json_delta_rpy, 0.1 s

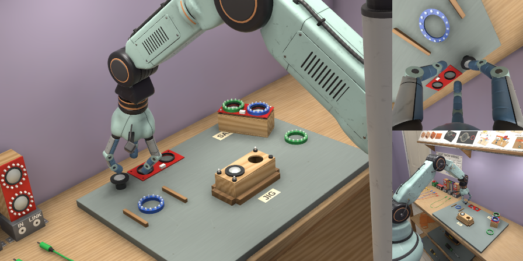R 634 39 947, 21 0 -98, 94 27 20, 48, tips 0 -32 146, 28 16 146, -28 16 146. Base. Camera -293 697 1628, 65 -59 -48, -71 -70 -8

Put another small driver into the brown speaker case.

{"arm": {"position": {"x": 9.7, "y": 7.0, "z": -2.9}, "rotation": {"roll": 0.1, "pitch": 3.1, "yaw": 0.0}}}
